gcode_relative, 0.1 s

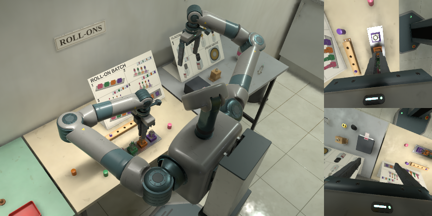R 454 -484 1117, 0 -1 -100, 0 100 -1, 128. L 403 -65 888, 0 0 -100, -99 17 0, 12. Base. Camera -239 694 2137, 40 -56 -72, -78 -63 6

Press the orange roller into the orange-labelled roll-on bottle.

T2 G91 G1 X0.0 Y0.0 Z0.0 A0.0 B0.0 C0.0 S24.2
